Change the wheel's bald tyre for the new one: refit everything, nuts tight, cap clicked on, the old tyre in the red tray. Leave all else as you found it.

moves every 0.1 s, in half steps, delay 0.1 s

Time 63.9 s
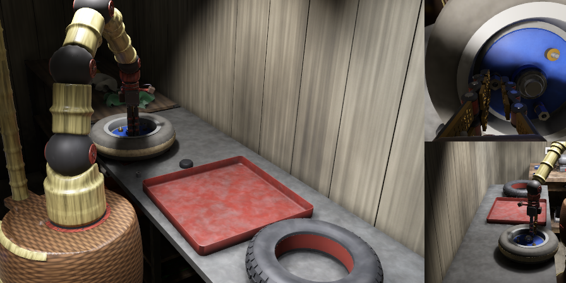C525 R424684674500600499450501587016e416551589

R498496496502390501510
R498496496502430501509
R499496497500474500500
hold
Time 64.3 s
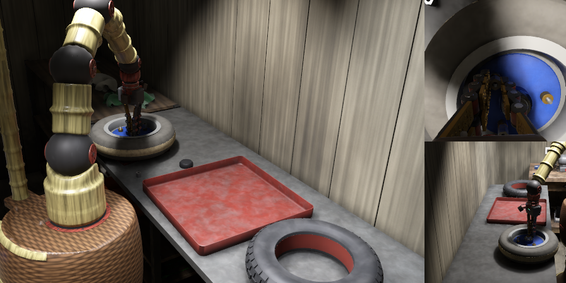C525 R424684674500600500408500540016e416551589

hold
hold
R500496496502508501500
R500496496502548501500
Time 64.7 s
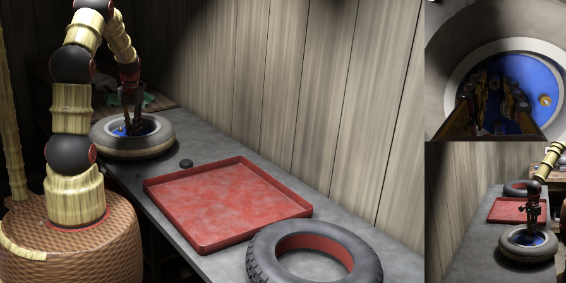C525 R424684674500600500408500540025e416551589

R500498496500592500500
R499498497500612500500
R501498498500616500500
R501496498500616500500
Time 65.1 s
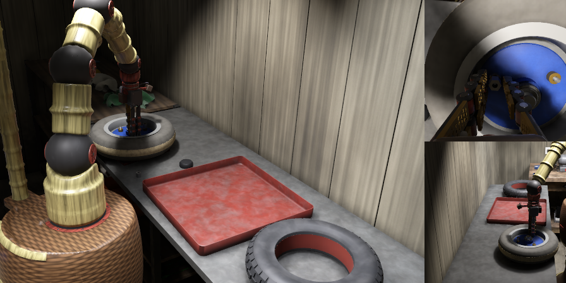C525 R424684674500600500453500588025e416551589

R499496497500616500500
R499496497500618500500
R500496496500618500500
R502496497500616500500
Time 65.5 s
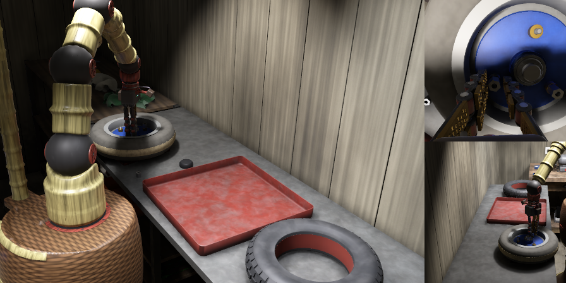C525 R424684674500600500538500593025e416551589

R502496497500616500500
R499498497500616500500
R499498497500616500500
R499496497500616500500
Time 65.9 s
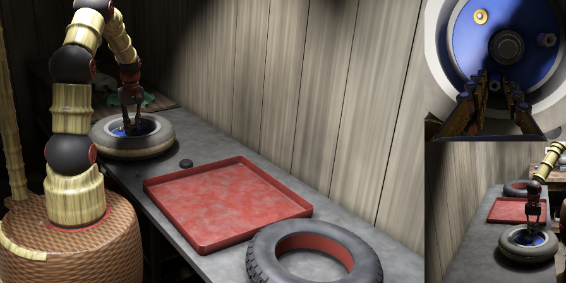C525 R424684674500600500595500531025e416551589

R500496496500618500500
R500496496500618500500
R499496497500616500500
R501496498500616500500
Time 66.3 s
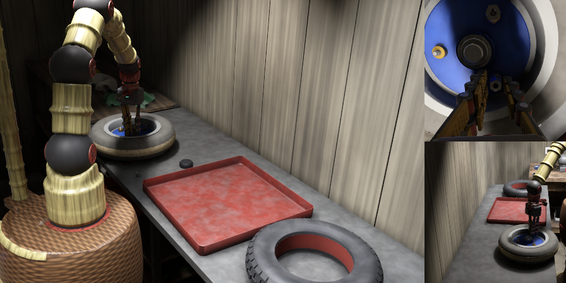C525 R424684674500600500585500447025e416551589

R501496498500616500500
R502496497500616500500
R500496496501618498500
R499496497501618498500
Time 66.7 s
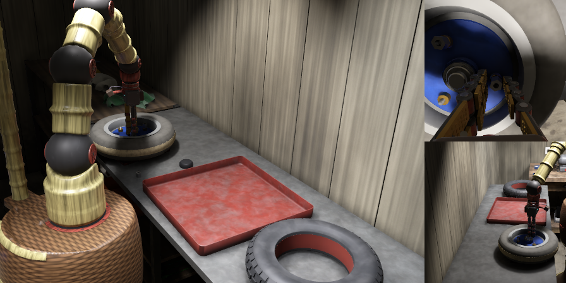C525 R424684674500600499514499401025e416551589

R499496497502616501500
R499496497502616501500
R500496496500608500475
R501496498500568500500
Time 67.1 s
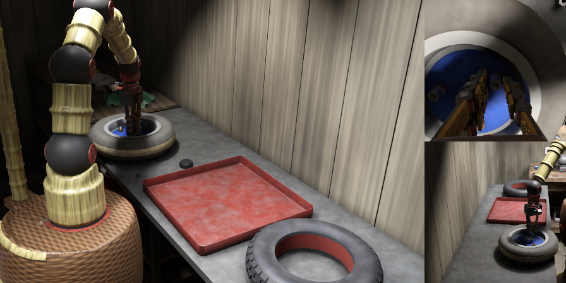C525 R424684674500600500433500425025e416551589

R501498498500526500500
hold
hold
hold
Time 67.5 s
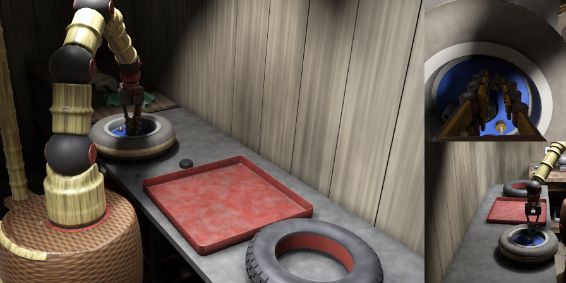C525 R424684674500600499419500441017e416551589

hold
hold
hold
hold
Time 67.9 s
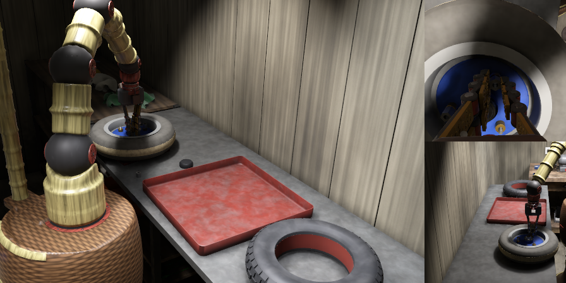C525 R424684674500600499420500441016e416551589

R501494498500450500500
R501494498500402500500
R501494498502384501500
R501494498502382501500
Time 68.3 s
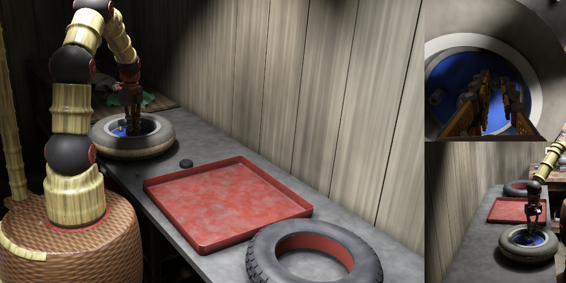C525 R424684674500600499464499407016e416551589

R501494498500382500500
R501494498500382500500
R501494498502382501500
R503494499502382501500
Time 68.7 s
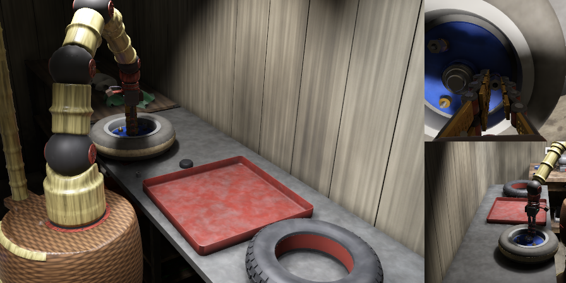C525 R424684673500600500548500412016e416551589

R502494501500382500500
R502494501500382500500
R502494501502382501500
R500494500502380501500
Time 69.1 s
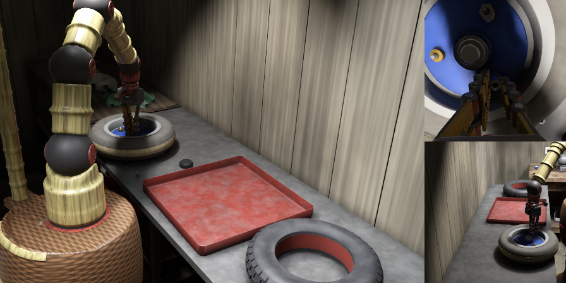C525 R424684673500600499598500480016e416551589

R500494500502380501500
R500494500502382501500
R499494502502382501500
R499494502502382501500
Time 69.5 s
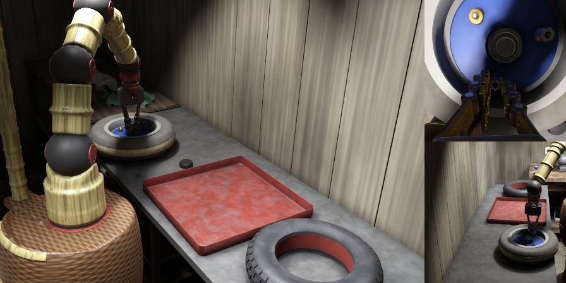C525 R424684673500600499578500563016e416551589

R499494502502382501500
R498494499502382501500
R498494499502382501500
R498494499500382500500
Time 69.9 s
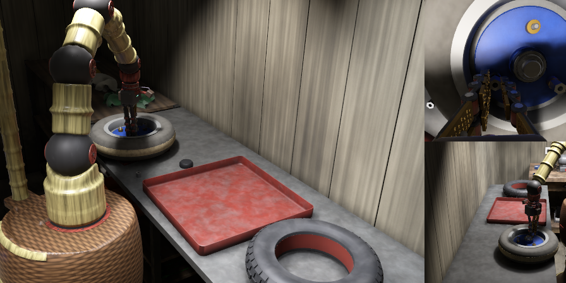C525 R424684673501600500502500600016e415551589

R498494499499382502500
R498494499499382502500
R498494499500382500500
R499494497502388501510
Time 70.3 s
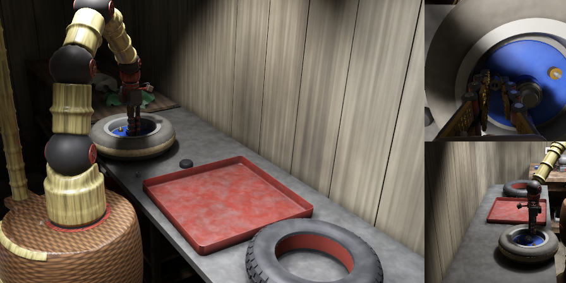C525 R424684674501600500425501566016e415551589

R499494497500430500509
R499494497500474500500
hold
hold
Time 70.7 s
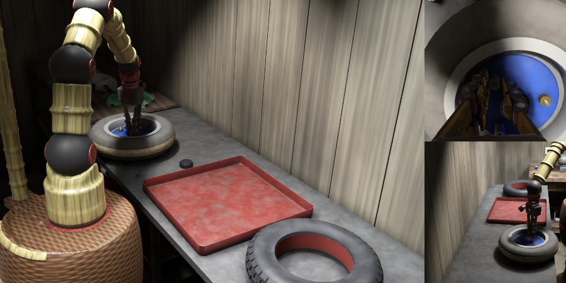C525 R424683674500600500408500539026e415551589

hold
R499498497500508500500
R499498497500548500500
R499498497500592500500
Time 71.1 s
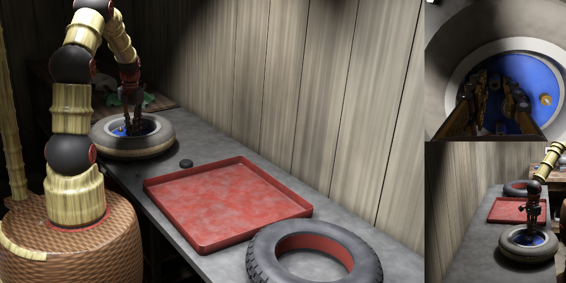C525 R424684674500600500415500553025e416551589

R500496496500614500500
R500496496500616500500
R502496497500616500500
R501498498500616500500
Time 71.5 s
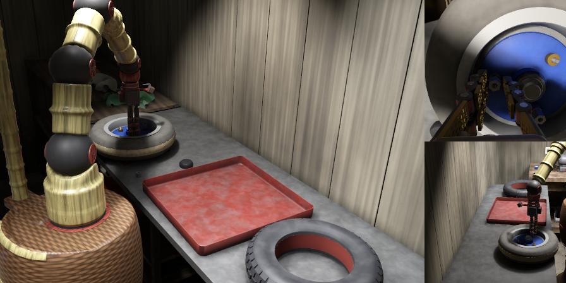C525 R424684674500600499484501599025e416551589

R499498497501618498500
R499496497501618498500
R499496497500616500500
R502496497500616500500
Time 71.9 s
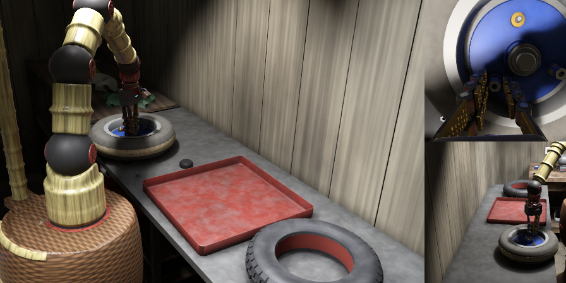C525 R424684674500600500565500576025e415551589

R502496497500616500500
R499496497502616501500
R499496497502616501500
R500496496500618500500
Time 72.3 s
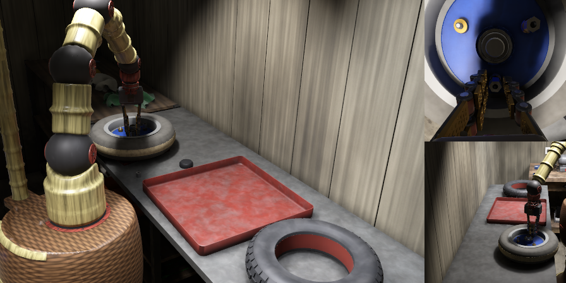C525 R424684674500600500600500499025e416551589

R500496496500618500500
R499496497500616500500
R501496498500616500500
R501496498500616500500
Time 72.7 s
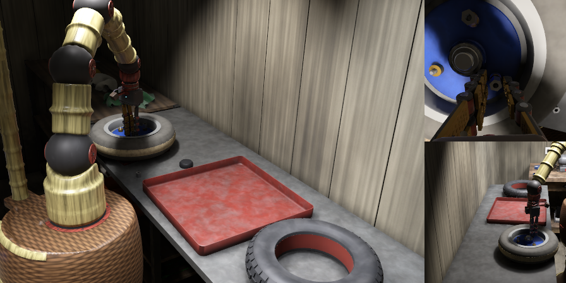C525 R424684674500600500563500422025e416551589

R501498498500616500500
R499496497500616500500
R500496496500618500500
R500496496500618500500
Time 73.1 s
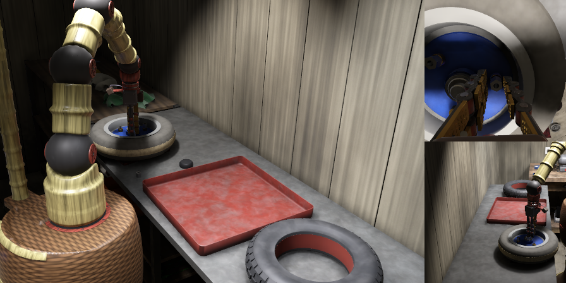C525 R424684674500600499481499402025e416551589

R500496496500616500500
R499496497501608498475
R499496497501568498500
R499496497502524501500
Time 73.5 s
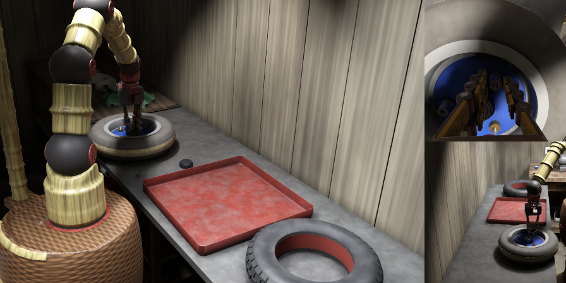C525 R424684674500600499421500439025e415551589

R501496498502504501500
hold
hold
hold
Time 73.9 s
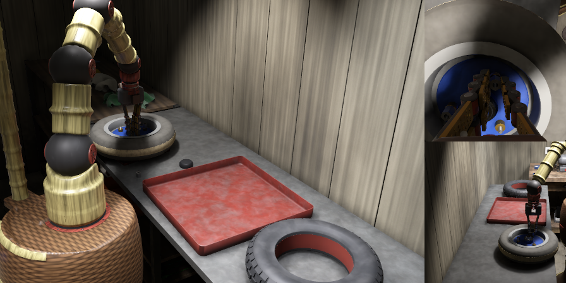C525 R424684674500600500420500440016e416551589

hold
hold
hold
R501496498500452500500
R501496498500402500500
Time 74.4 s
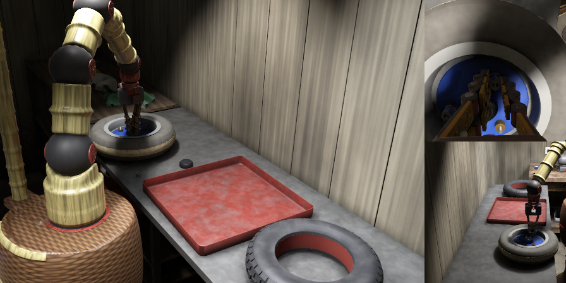C525 R424684674500600500422500437016e416551589

R501496498500384500500
R501496498500382500500
R501496498500382500500
R501496498500382500500
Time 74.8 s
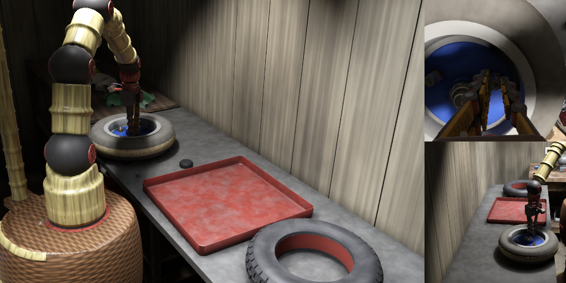C525 R424684673500600500496500400016e416551589

R503496499500382500500
R503496499500382500500
R502496501500382500500
R502496501500382500500
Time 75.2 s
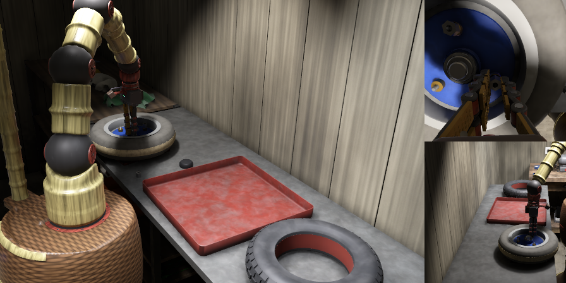C525 R424684673500600499574500432016e416551589

R502496501502382501500
R500496500502382501500
R500496500502382501500
R499496502502380501500
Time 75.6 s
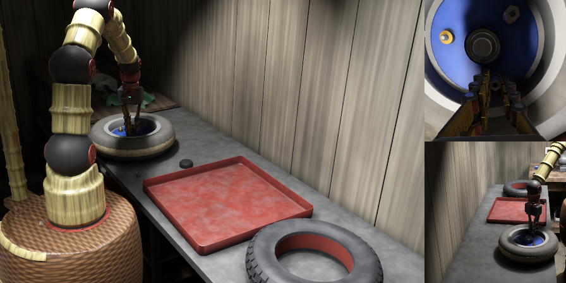C525 R424684673500600499599500513016e416551589

R499496502502380501500
R499496502502382501500
R499496502502382501500
R497496501502382501500
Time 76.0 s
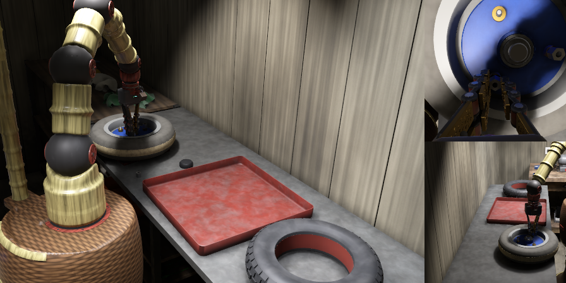C525 R424684673500600499554500584016e416551589

R498496499502382501500
R498496499502382501500
R498496499500382500500
R498496499500382500500
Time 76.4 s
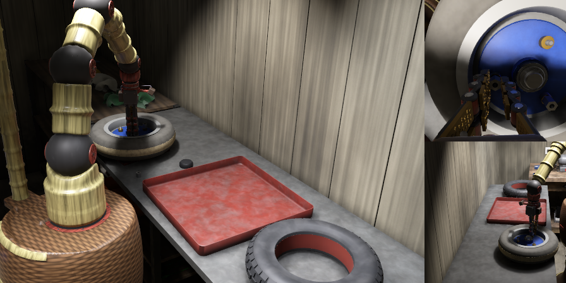C525 R424683674501600500470500595016e415551589

R498496499499382502500
R499496497499390502510
R499496497500430500509
R499496497502474501500
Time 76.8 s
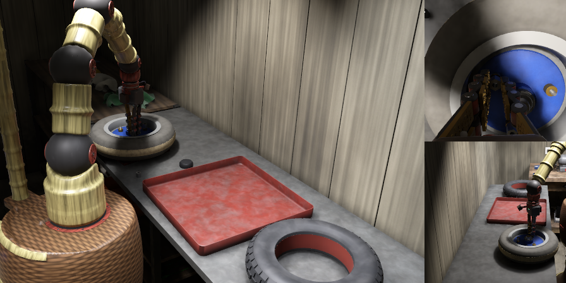C525 R424683674500600499410500544016e415551589

hold
R499496497500500500500
hold
R499496497500508500500
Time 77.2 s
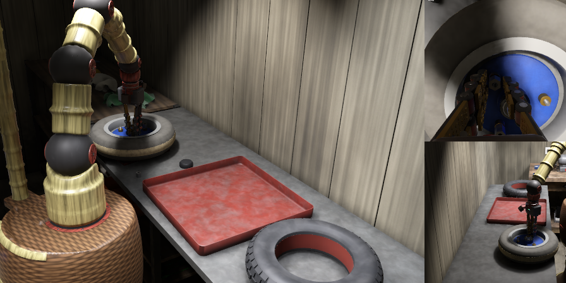C525 R424683674500600500408500539025e416551589

R500496496500548500500
R500498496500592500500
R500498496500614500500
R499498497500616500500
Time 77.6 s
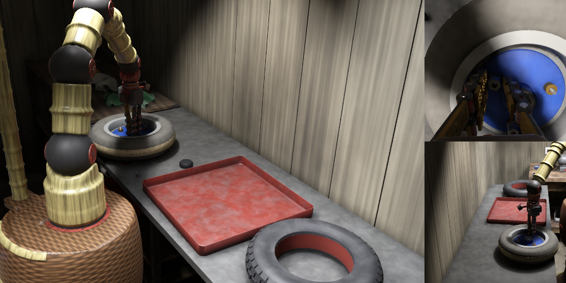C525 R424684674500600500435500576025e416551589

R501496498500616500500
R501496498500616500500
R502496497501618498500
R500496496501618498500
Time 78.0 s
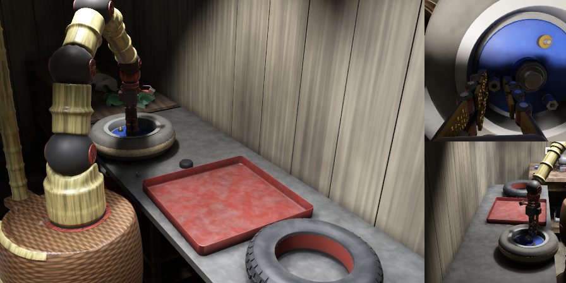C525 R424684674500600500517500599025e416551589

R499496497500616500500
R499498497500616500500
R501498498500616500500
R499496497500616500500
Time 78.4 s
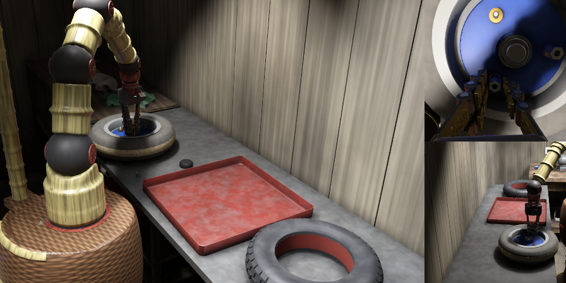C525 R424684674500600500586500551025e416551589

R500494496500618500500
R500496496502618501500
R502496497502616501500
R499496497500616500500
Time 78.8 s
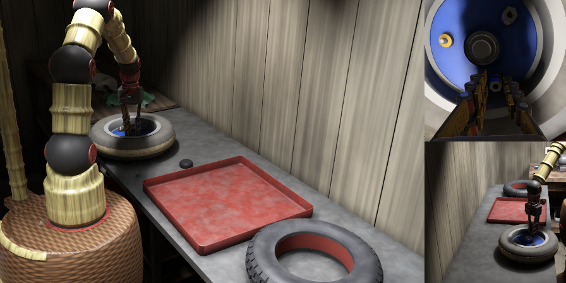C525 R424684674500600500594500466025e416551589

R499496497500616500500
R501498498500616500500
R502498497500616500500
R499496497500618500500
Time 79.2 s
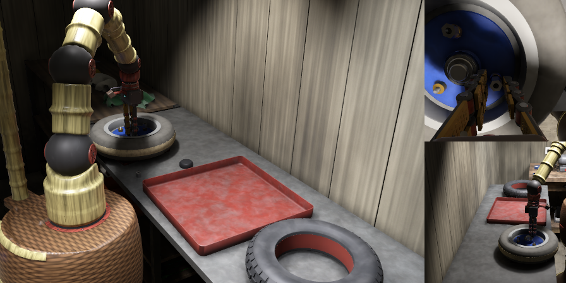C525 R424684674500600500535500406025e416551589

R499494497500618500500
R499496497500616500500
R500496496500616500500
R500496496501608498475
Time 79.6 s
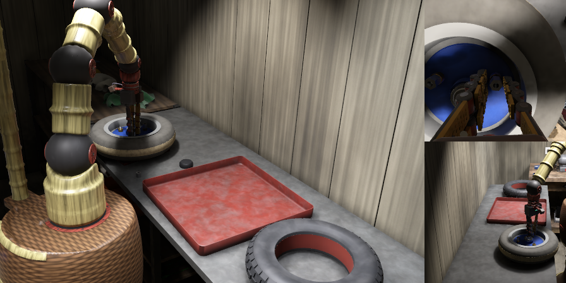C525 R424684674500600499451499413025e416551589

R501496498501568498500
R499498497500524500500
hold
hold
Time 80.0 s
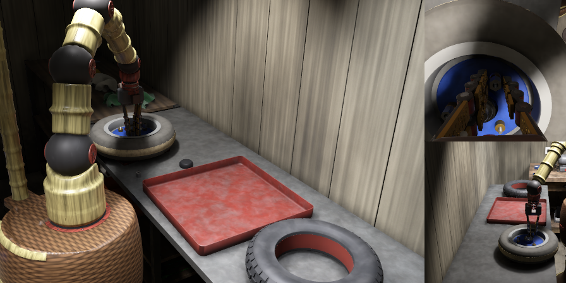C525 R424684674500600499420500440019e415551589

hold
hold
hold
hold
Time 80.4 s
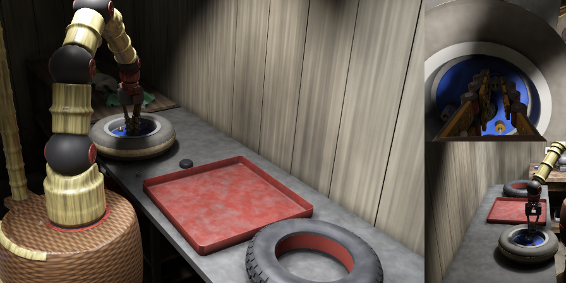C525 R424684674500600499420500440016e416551589

hold
R501494498502452501500
R499494497502404501500
R500494496500386500500
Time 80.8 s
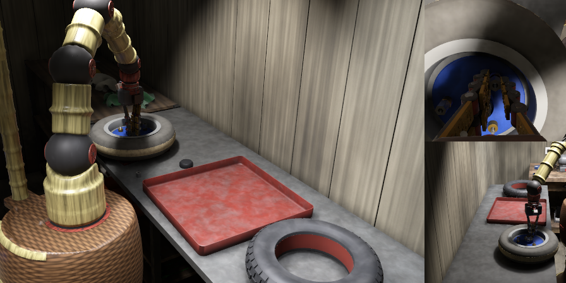C525 R424684674500600500445500416016e416551589

R500494496500384500500
R500494496500384500500
R502494497500384500500
R502494497500384500500
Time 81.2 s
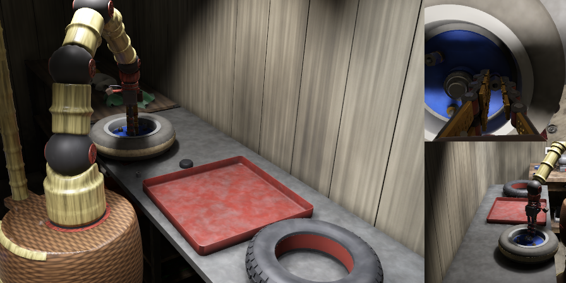C525 R424684673500600500528500404016e415551589

R502494497500384500500
R501494498500384500500
R501494498500384500500
R501494498500382500500
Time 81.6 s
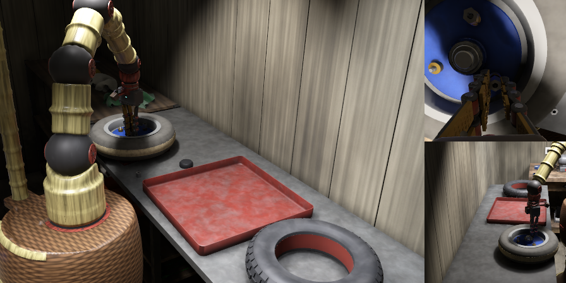C525 R424684673500600500591500459016e416551589

R501494498500382500500
R501494498500384500500
R501494498500384500500
R501494498500384500500
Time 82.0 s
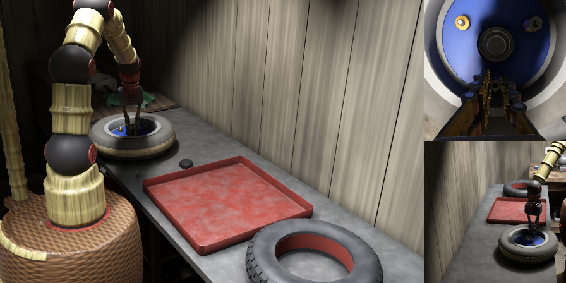C525 R424684673500600500590500544016e416551589

R501494498500384500500
R501494498500384500500
R501494498500384500500
R501494498500384500500
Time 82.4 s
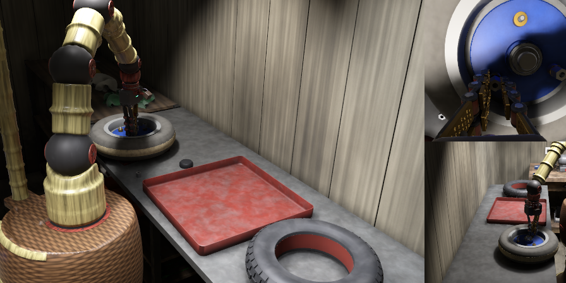C525 R425684673500600500524500597016e416551589

R501494498500384500500
R499494497500384500500
R499494497500382500500
R499492497500382500500
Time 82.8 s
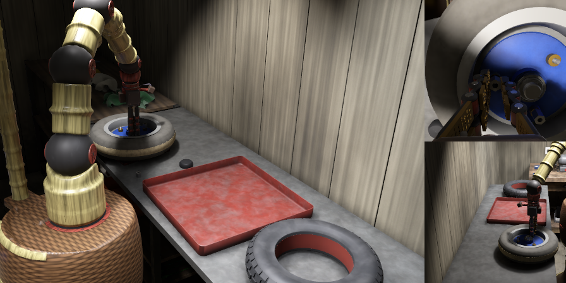C525 R424684674500600500441500581016e416551589

R499490497500392500500
R499488497500432500500
R500494496
R500498496500496500500
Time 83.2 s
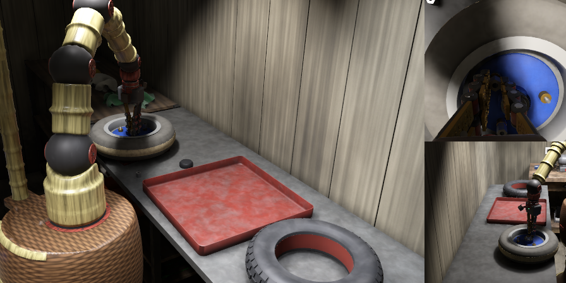C525 R424682674500600500409500541016e416551588

hold
R499494497
R500480496
R503464495
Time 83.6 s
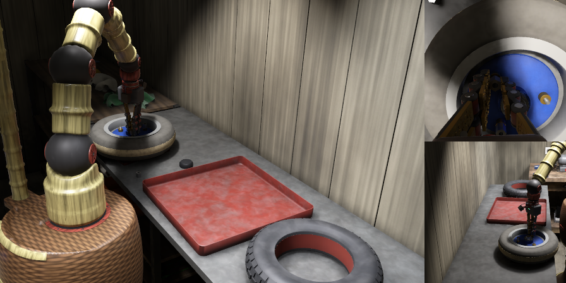C525 R424681674500600500409500541016e415550588

R508458486500504500500
R514460473500512500500
R528474454500536500500
R540488438500564500500
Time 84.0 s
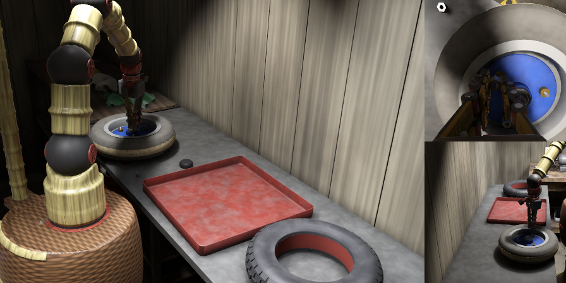C525 R428674669500600500415500552016e416545581

R546496428500582500500
R546496428500592500500
R543496430498598499500
R540496433498600499500
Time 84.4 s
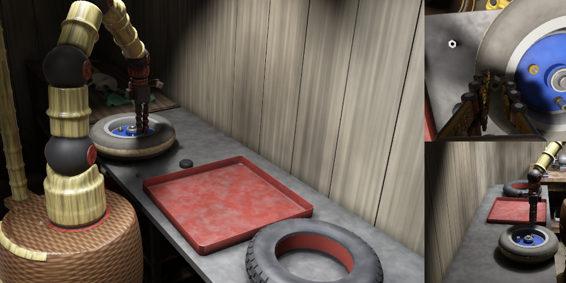C525 R437674653500600501466499594016e419541571

R539498435498598499500
R538498437498598499500
R537502443498592499500
R534508448500586500500
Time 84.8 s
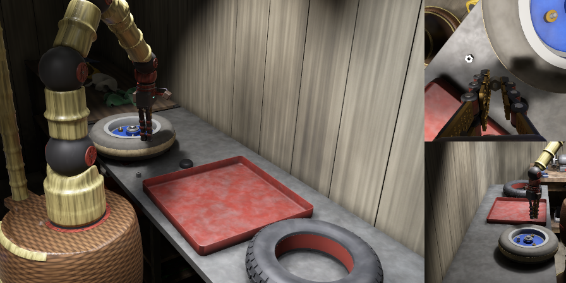C525 R446674641500600500536500593016e421538563

R526520457500578500500
R519532469500574500500
R510548480498578499500
R506562490498584499500
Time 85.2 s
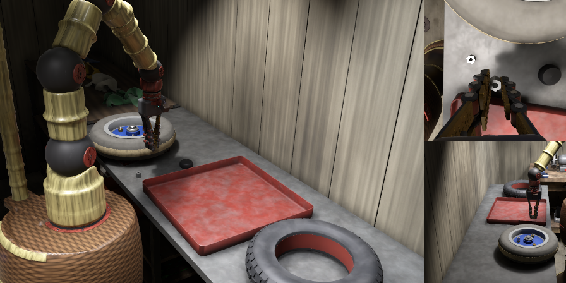C525 R450682634500600500582500557016e423539563

R503574495500590500500
R502580497502592501500
R500576496503580499500
R499562497501560498500
